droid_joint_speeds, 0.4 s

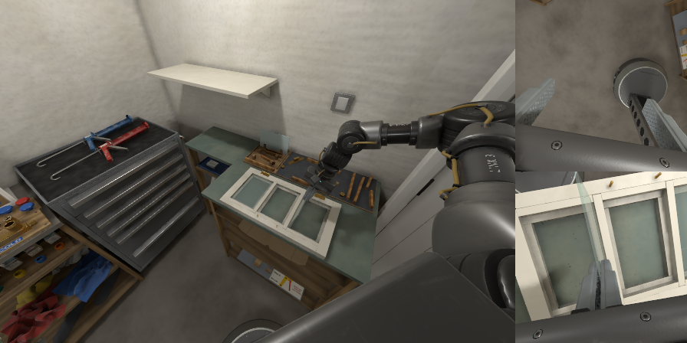R joints 103 62 -123 108 -54 12 7, 462 -369 129, 2 33 -95, 77 59 22, 2. L joints -9 125 11 116 -73 31 128, 374 510 358, 0 0 -100, 0 -100 0, 110. Torso joints 854. Base. Head -21 43. Camera 128 -30 675, 68 -26 -68, -36 -93 0

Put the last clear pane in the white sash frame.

[0.00, 0.00, 0.00, 0.00, 0.00, 0.00, 0.00, 0.62, 0.00, 0.00, 0.00, 0.00, 0.00, 0.00, 0.00, 0.00, 0.000, 0.000, 0.000, 0.000, 0.00, 0.00]
